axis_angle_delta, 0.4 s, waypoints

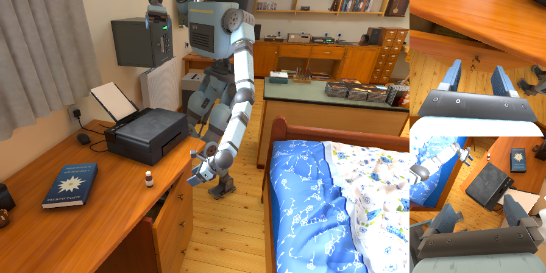R 461 124 983, 25 68 -69, 97 -23 12, 94. L 567 657 420, 53 -53 -67, -71 -71 0, 61. Camera 978 1384 1102, -47 -73 -50, -85 53 1

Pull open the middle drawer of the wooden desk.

right position: 0.0 0.0 -9.5
left position: 0.0 0.0 -9.5
